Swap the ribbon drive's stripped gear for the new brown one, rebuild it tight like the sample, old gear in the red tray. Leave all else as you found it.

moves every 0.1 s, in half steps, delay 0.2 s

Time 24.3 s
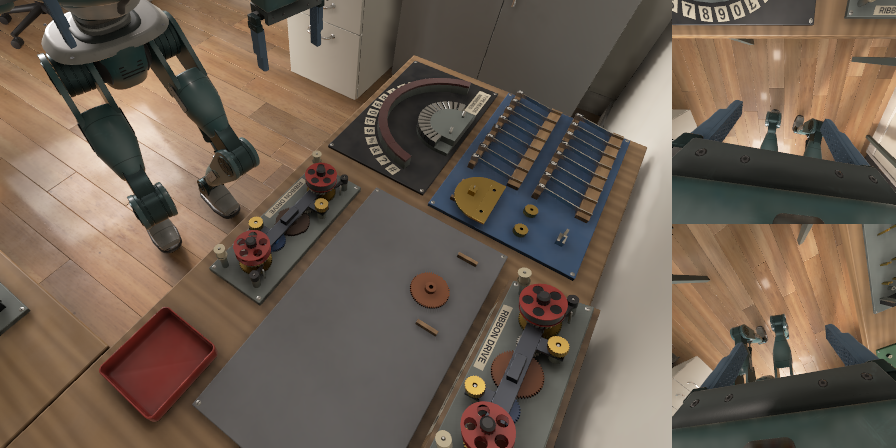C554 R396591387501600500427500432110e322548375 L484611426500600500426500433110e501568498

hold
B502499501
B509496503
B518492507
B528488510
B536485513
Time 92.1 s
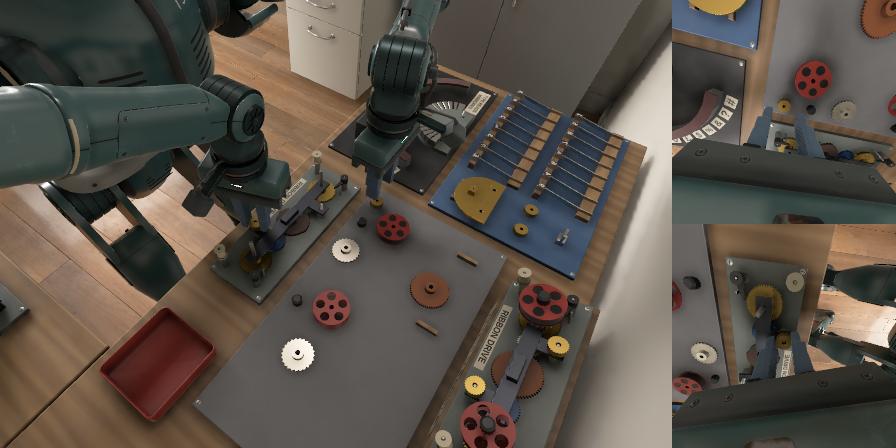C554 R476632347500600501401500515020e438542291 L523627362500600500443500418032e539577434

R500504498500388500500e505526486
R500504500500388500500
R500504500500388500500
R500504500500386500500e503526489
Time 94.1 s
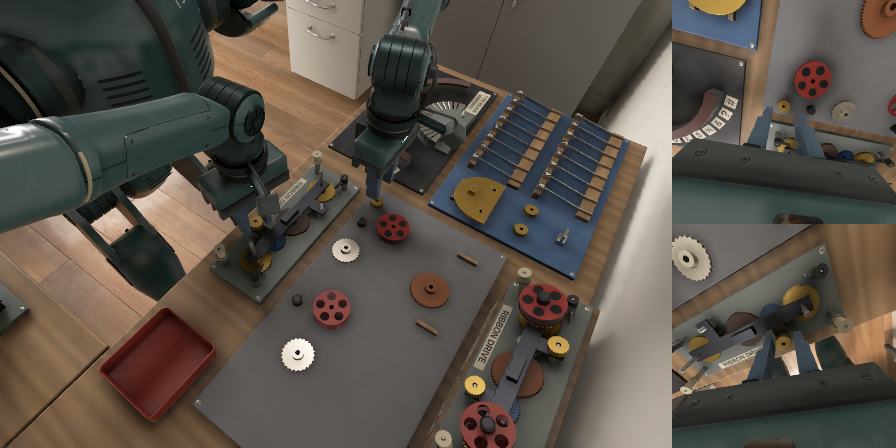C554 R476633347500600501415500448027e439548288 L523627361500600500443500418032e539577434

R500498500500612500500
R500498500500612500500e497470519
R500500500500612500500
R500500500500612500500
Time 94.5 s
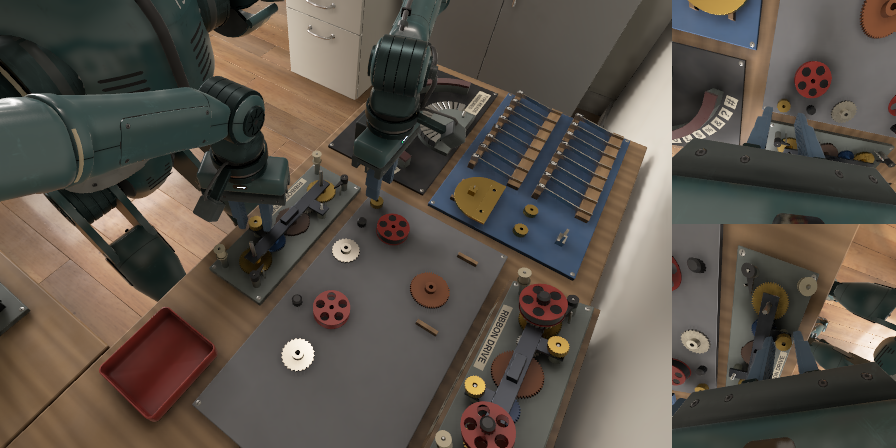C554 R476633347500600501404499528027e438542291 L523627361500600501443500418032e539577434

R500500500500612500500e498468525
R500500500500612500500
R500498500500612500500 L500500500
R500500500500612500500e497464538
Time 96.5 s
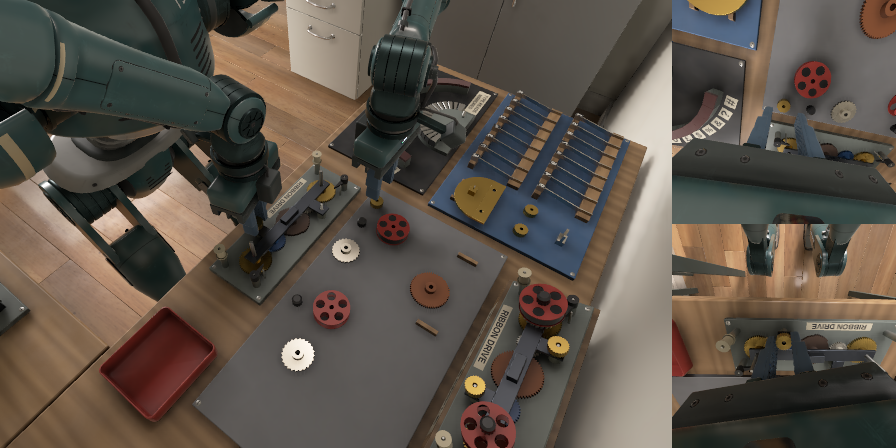C554 R476632347500600501514499599020e437530301 L523627361500600500443500418032e539577434

R500502498500388500500
R500502500500390500500
R500502500500388500500
R500502498500388500500e503528479
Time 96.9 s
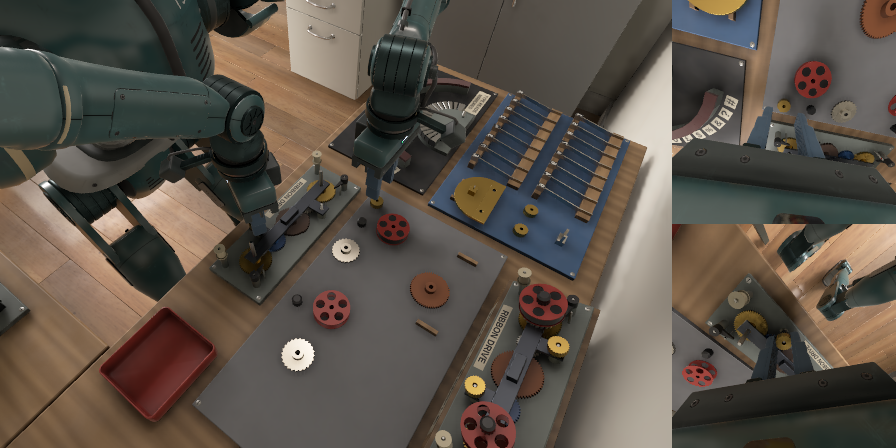C554 R476632347500600501436499577020e437538294 L523627361500600500443500418032e539577434

R500502498500388500500
R500502498500388500500
R500502498500388500500e502526485
R500502500500388500500
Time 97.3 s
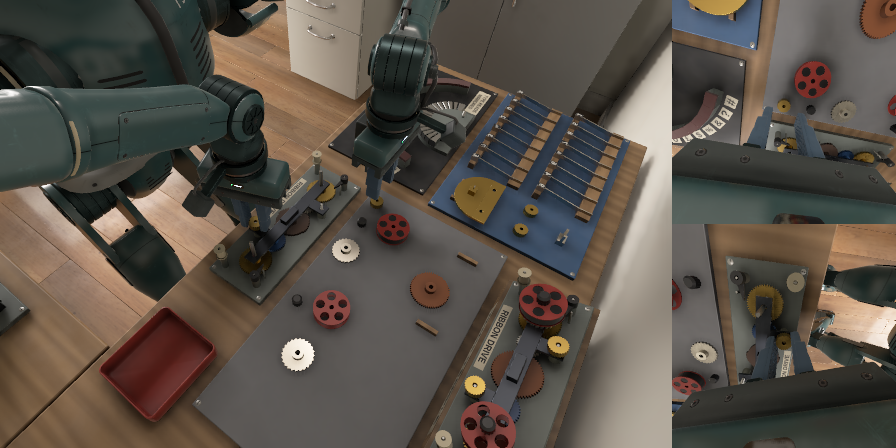C554 R476632347500600501401500514020e438542291 L523627361500600500443500418032e539577434

R500502500500390500500
R500502500500388500500e503522489
R500502500500386500500
R500502500500388500500
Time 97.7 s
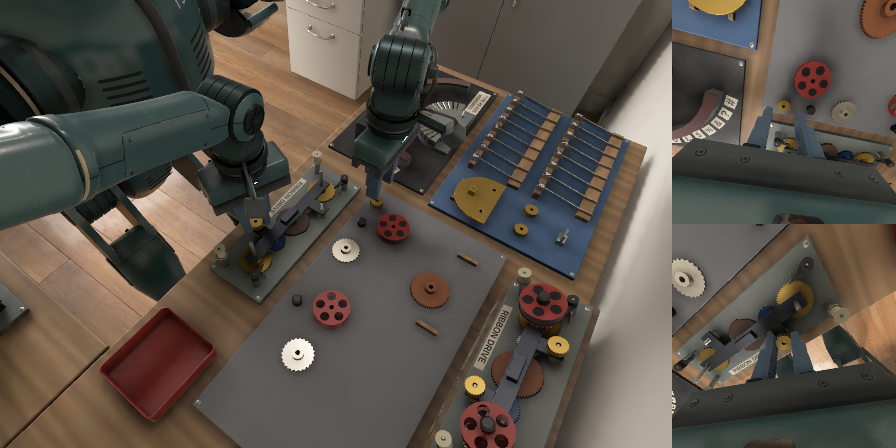C554 R476632347500600501430501429020e438549286 L523627361500600500443500418032e539577434

R500502500500388500500e502520491
R500502500500388500500
R500502500500388500500
R500502500500388500500e502518493
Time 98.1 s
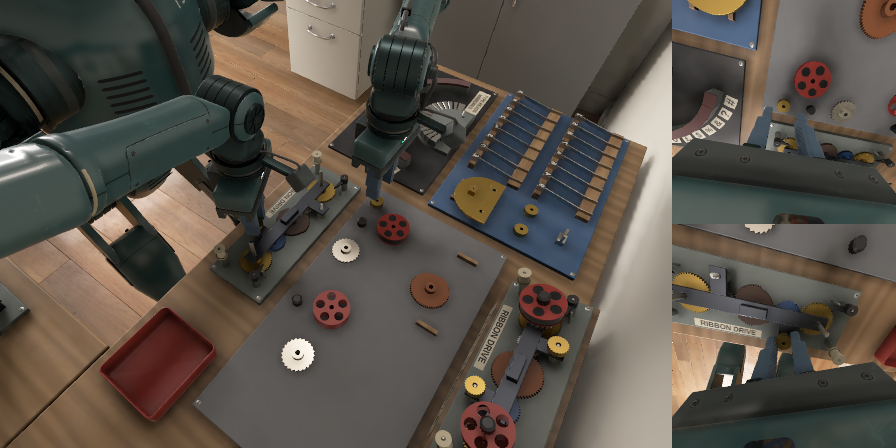C554 R476632347500600501495501400020e439553285 L523627361500600500443500418032e539577434

R500502500500404500510
R500502500500480500507
R500502500500562500500e499488506
R498500500500604500500
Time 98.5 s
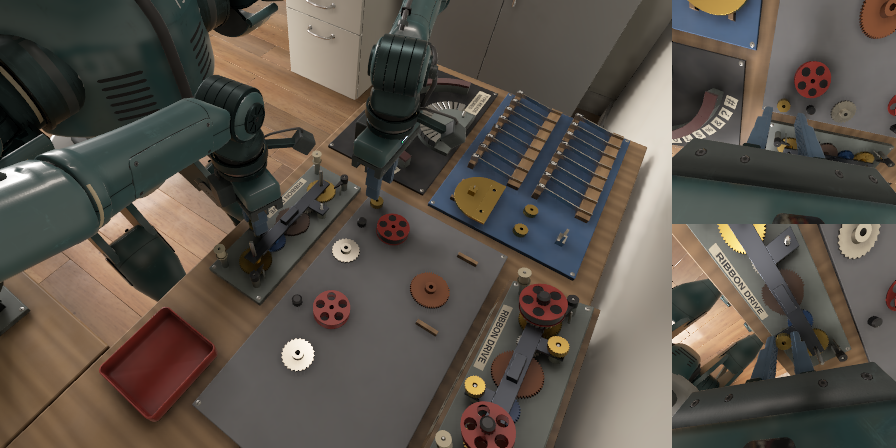C554 R476632347500600501561501421025e439557283 L523627361500600500443500418032e539577434

R498500500500612500500
R500500500500612500500e501478512
R500500502500612500500
R500500500500612500500e498476511
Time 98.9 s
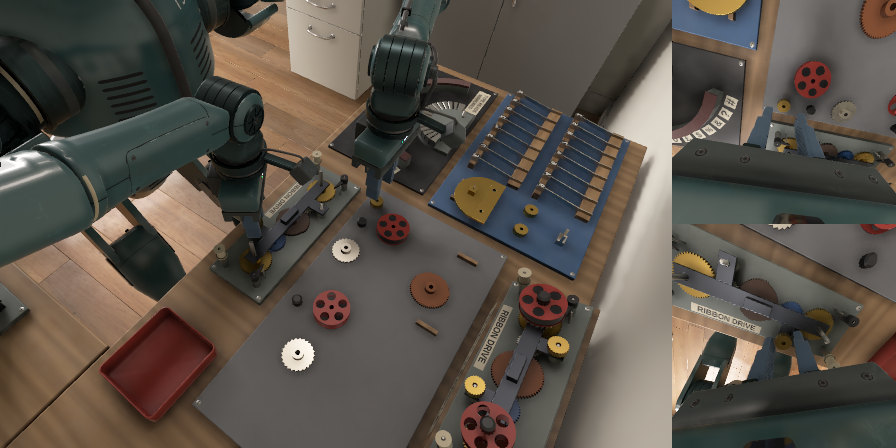C554 R476632347500600501491501400027e439554284 L523627361500600501443500418032e539577434

R500500500500612500500
R500500500500612500500e497476513
R500500500500612500500
R500498500500614500500
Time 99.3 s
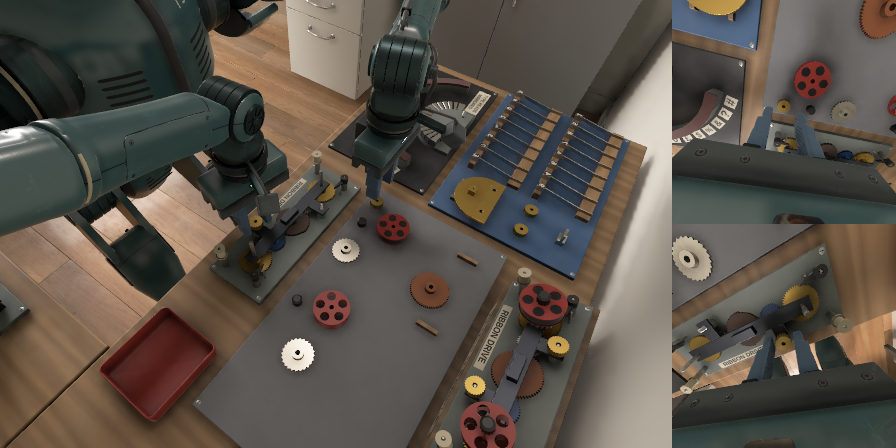C554 R476632347500600501421501439027e439549287 L523627361500600500443500418032e539577434

R500498500500612500500e498472517
R500500500500612500500
R500500500500612500500e497470521
R500500500500612500500
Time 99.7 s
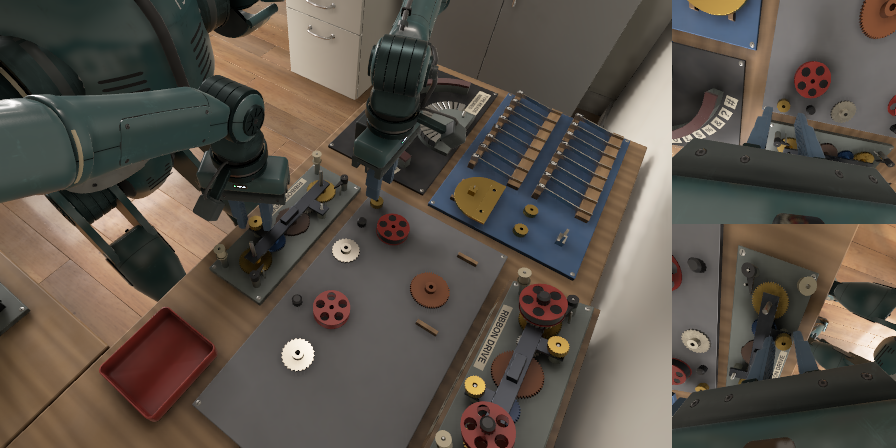C554 R476632347500600501402500518027e438544290 L523627361500600500443500418032e539577434

R500500500500612500500
R500500500500612500500e498466527
R500498500500612500500
R500498500500612500500
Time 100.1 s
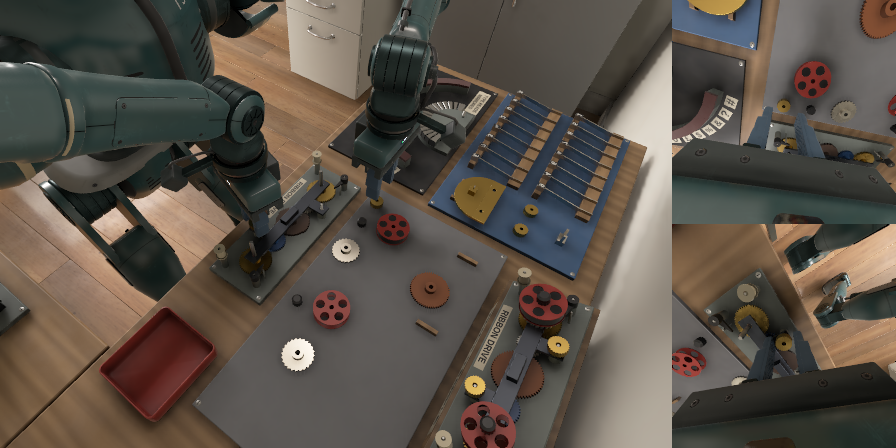C554 R476633347500600501448499585027e437538294 L523627361500600501443500418032e539577434

R500500500500612500500e497466538
R500500500500612500500
R500498500500612500500
R500498500500612500500
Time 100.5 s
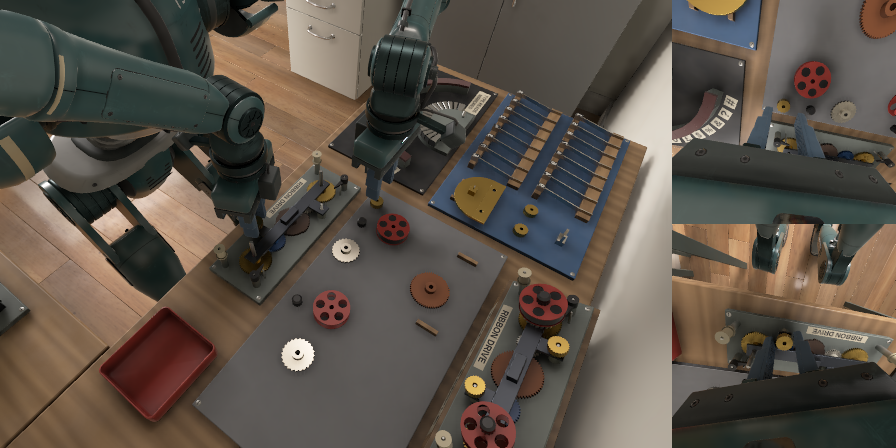C554 R476632347500600501538499592027e437528304 L523627361500600500443500418032e539577434

R502500500500596500487
R500500500500518500500
R500500500500436500500
R500500500500394500500
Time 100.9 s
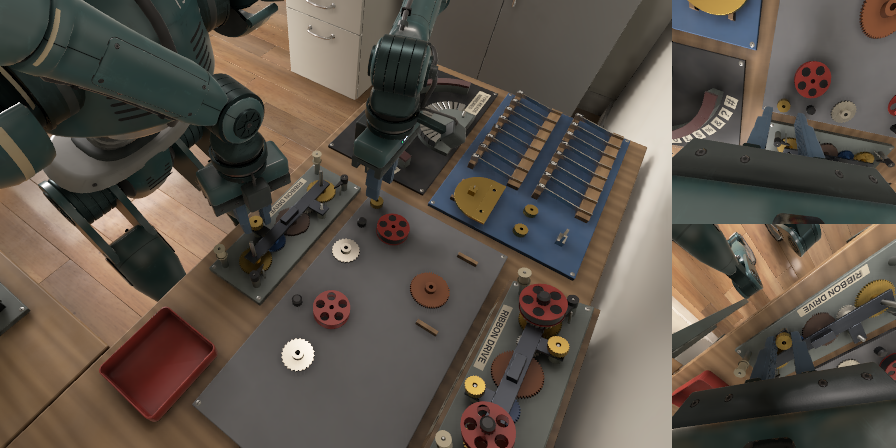C554 R476632347500600501581499559020e436524310 L523627362500600500443500418032e539577434

R500500500500386500500e504534456
R500502500500388500500
R500502500500388500500
R498502499500388500500
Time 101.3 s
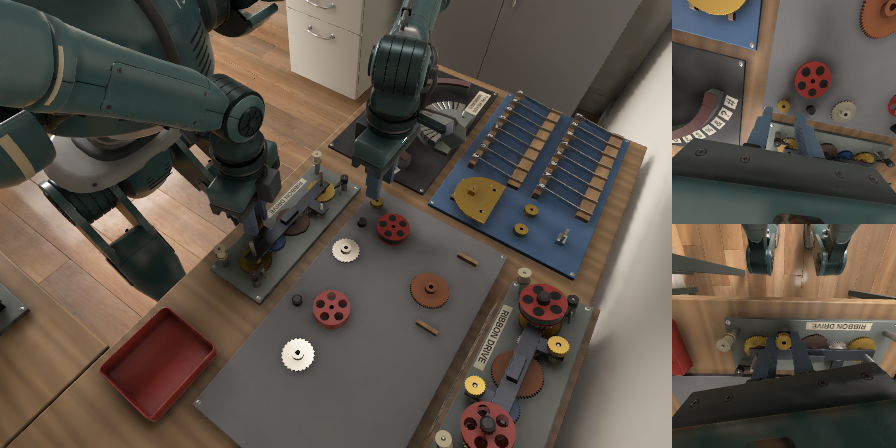C554 R476632347500600501514499599020e437531301 L523627361500600500443500418032e539577434

R498502499500388500500e503532470
R498502499500388500500
R498502499500388500500
R500502498500386500500e503532479
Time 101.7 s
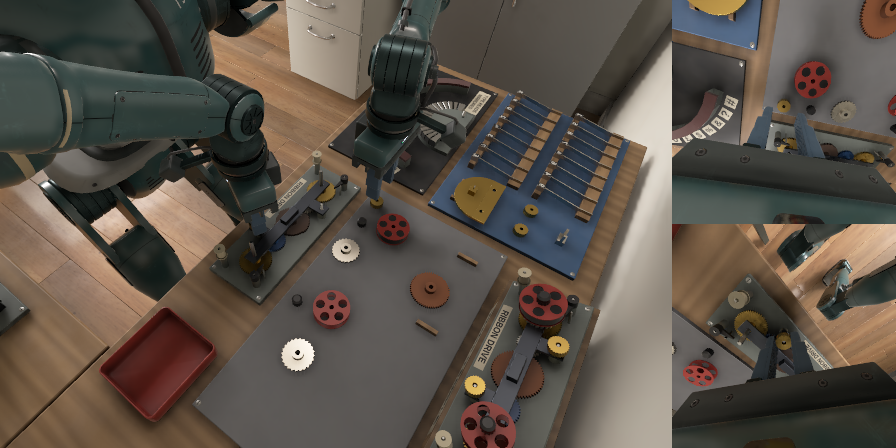C554 R476632347500600501436499577020e438538294 L523627361500600500443500418032e539577434

R500502498500386500500
R500502498500388500500
R500502498500388500500e502526485
R500502498498390500500
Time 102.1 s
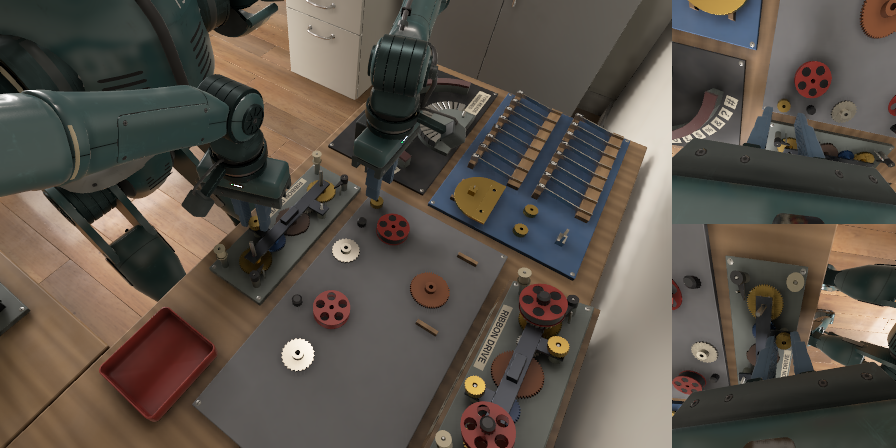C554 R476632347500600502400500504020e438545289 L523627361500600500443500418032e539577434

R500502498498388500500
R500504498500388500500e503524489
R500504500500388500500
R500504500500388500500
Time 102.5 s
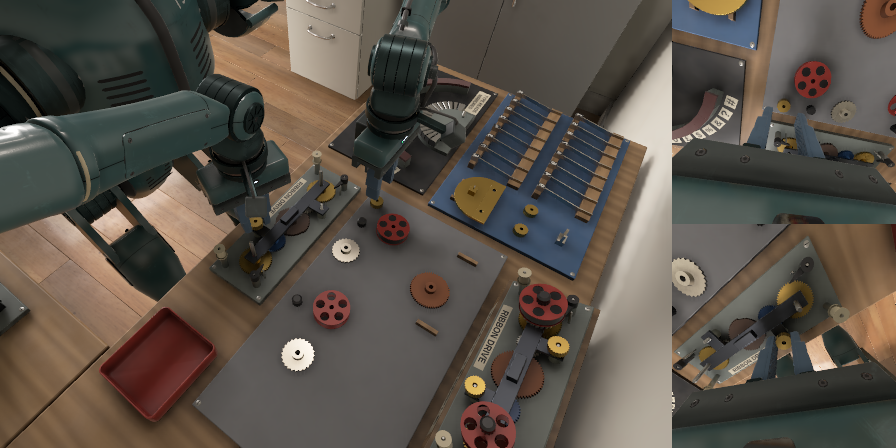C554 R476632347500600501430501429020e438550286 L523627361500600500443500418032e539577434

R500504500500386500500e502520491
R500504500500388500500
R500504500500388500500
R500504500500388500500e502518493
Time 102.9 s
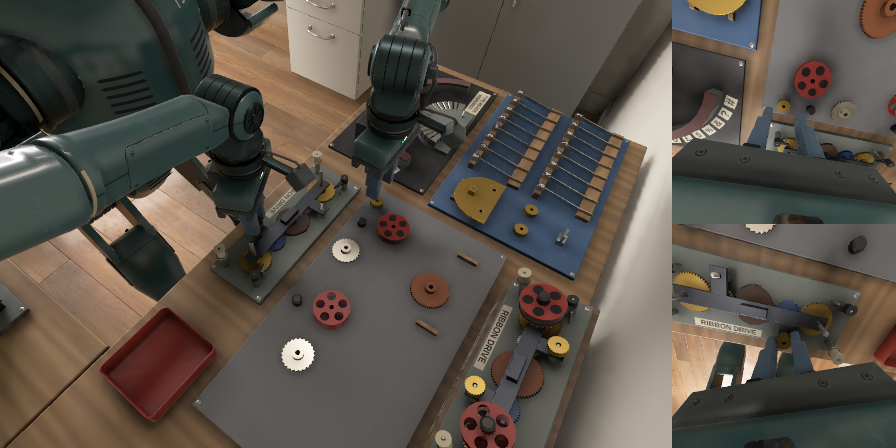C554 R476632347500600501495501400020e439553285 L523627361500600500443500418032e539577434

R500504500500396500500
R500504500500434500500
hold
R500504500500496500500
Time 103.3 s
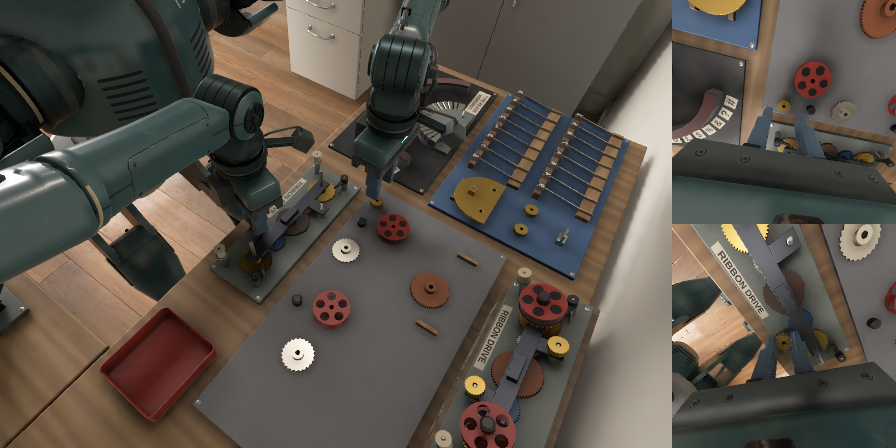C554 R476632347500600501568501427020e439558283 L523627361500600500443500418032e539577434

hold
hold
R500500500500500500500
hold
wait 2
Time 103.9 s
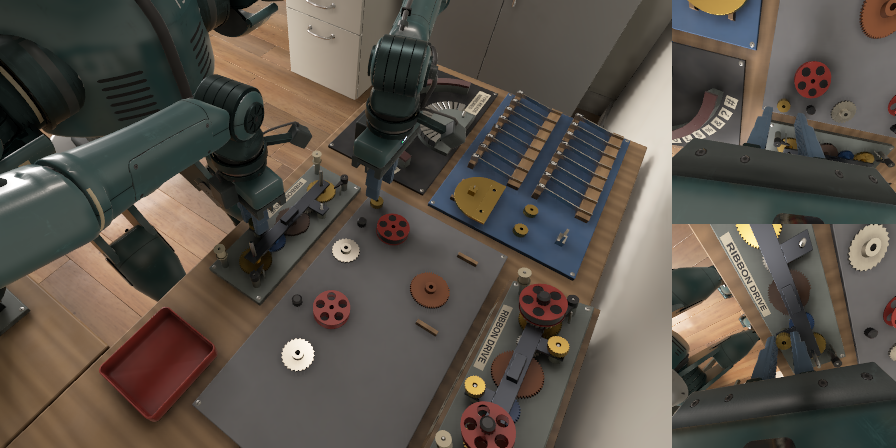C554 R476632347500600501570501428020e439558283 L523627361500600500443500418032e539577434

R500502500500548500510
R500504500500594500507
R500502500500610500500e500482508
R500500500500612500500
R498500500500612500500e498478509
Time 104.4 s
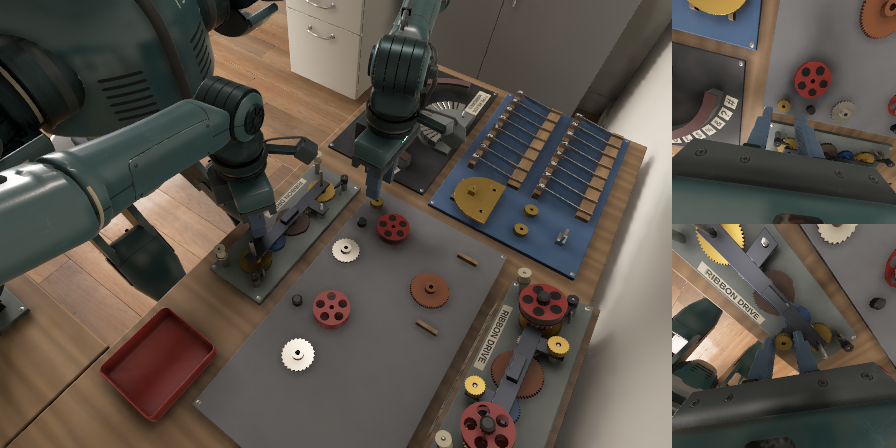C554 R476632347500600501532501405027e439557283 L523627361500600500443500418032e539577434

R498500500500612502500
R500500502500612500500
R502500500500612500500e498476511
R500500500500612500500
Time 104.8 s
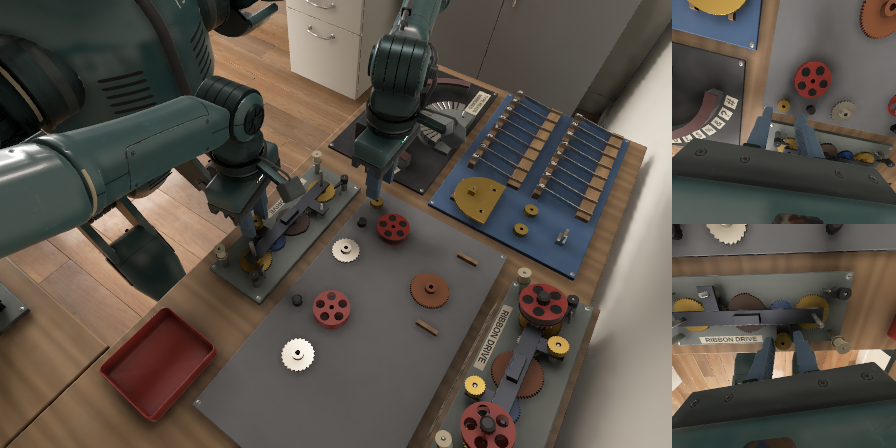C554 R476632347500600501452501412027e439553285 L523627361500600500443500418032e539577434

R500498500500612500500
R500500500500612500500e497476513
R500500500500612500500
R500500500500612500500e498472517
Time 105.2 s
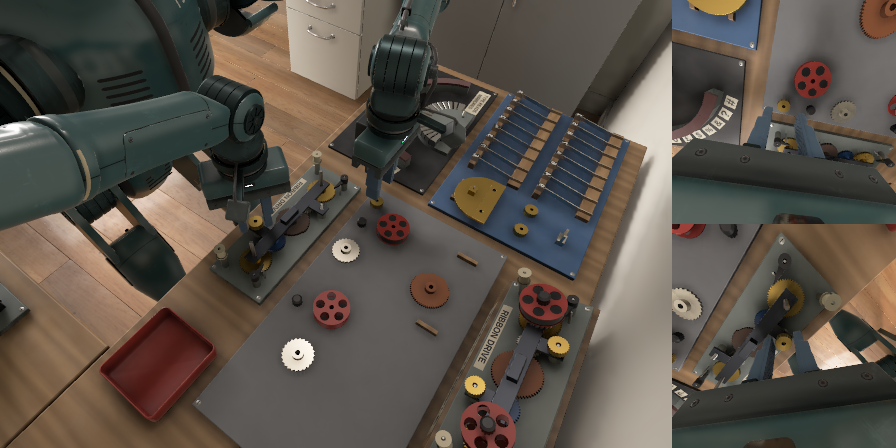C554 R476632347500600501403500477027e439548287 L523627361500600500443500418032e539577434

R500500500500612500500
R500500500500612500500
R500500500500612500500e497470523
R500498500500612500500
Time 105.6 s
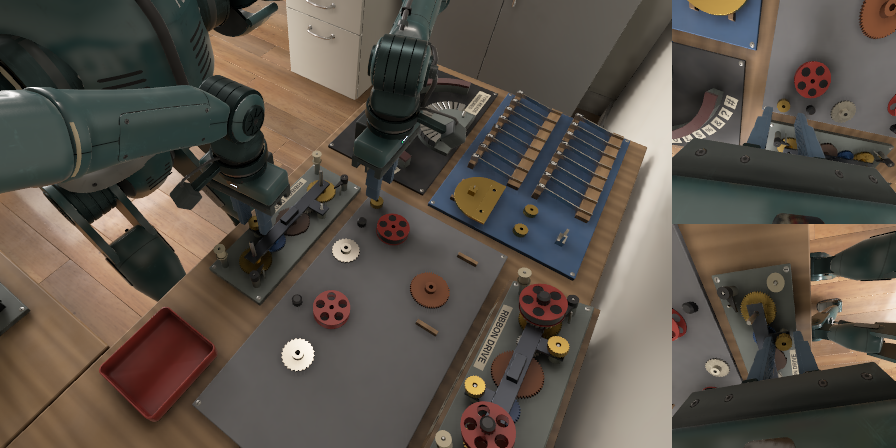C554 R476632347500600501424499565027e438541291 L523627361500600500443500418032e539577434

R500498500500612500500
R500500500500610500500e497466530
R500500500500612500500
R500498500500612500500
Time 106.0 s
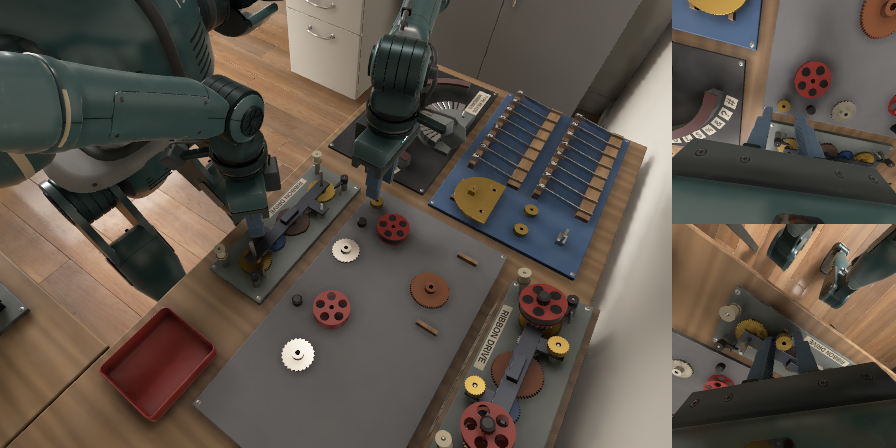C554 R476632347500600501487499599027e437536295 L523627361500600501443500418032e539577434

R500498500500612500500
R500500500500612502500e497464546
R500500500500596502473
R502500500500520500500
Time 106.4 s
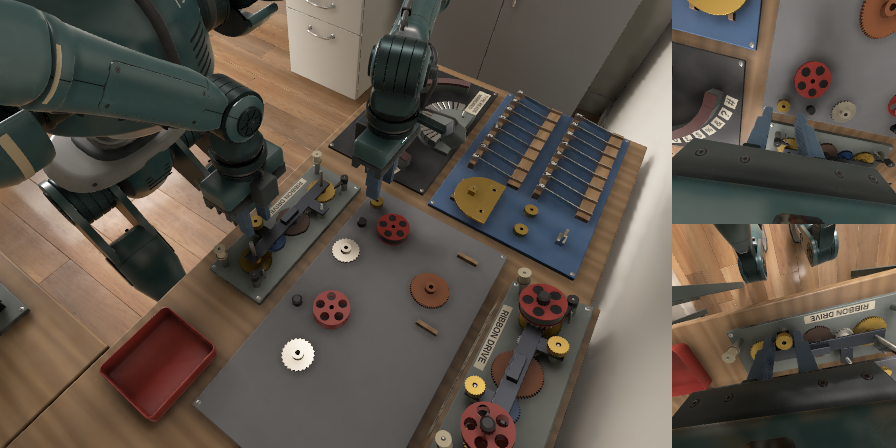C554 R476632347500600501572499569027e437527306 L523627361500600501443500418032e539577434

R500500500500436500500
R500500500500394500500
R500502500500388500500
R500502498500388500500
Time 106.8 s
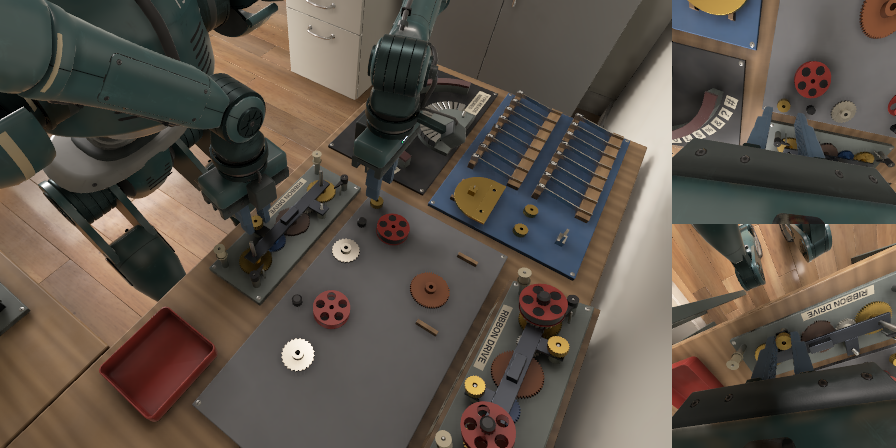C554 R476632347500600501553499585020e437529303 L523627361500600500443500418032e539577434

R500502500500388500500e502532467
R500502500500388500500
R500502500502386500500
R500502500502388500500e502530475
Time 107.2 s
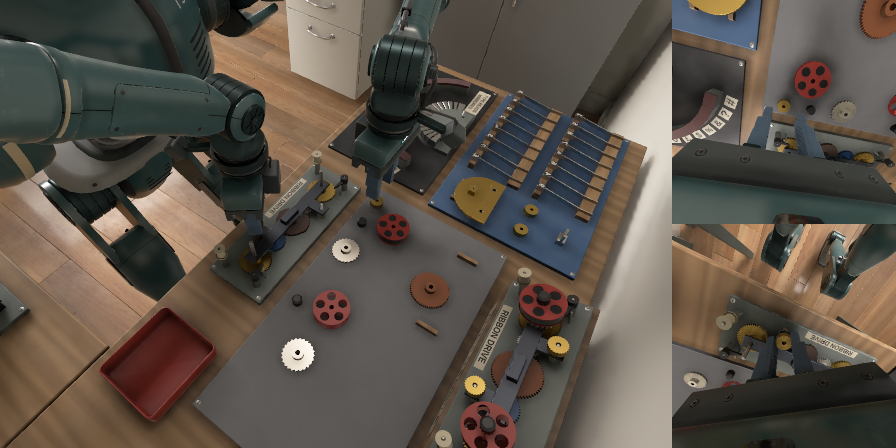C554 R476632347500600501473499596020e437536295 L523627361500600500443500418032e539577434

R500502498500388500500
R500502498500388500500
R500502498500388500500
R500502500500388500500e502526485
